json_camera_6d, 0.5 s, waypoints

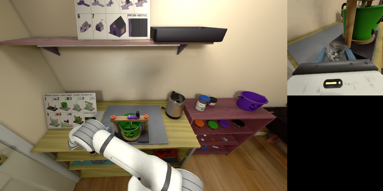R -279 261 763, 75 -21 62, 64 47 -61, 56. Base. Camera 728, 0 -79 -61
{"arm": {"position": [-0.279, 0.261, 0.763], "rotation": [0.162, -0.858, -0.487, 0.638, 0.468, -0.611], "gripper": 0.056}, "base": [0.000, 0.000, 0.000]}

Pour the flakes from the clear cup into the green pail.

{"arm": {"position": [-0.279, 0.254, 0.758], "rotation": [0.164, -0.858, -0.487, 0.638, 0.469, -0.610], "gripper": 0.055}, "base": [0.000, 0.000, 0.000]}
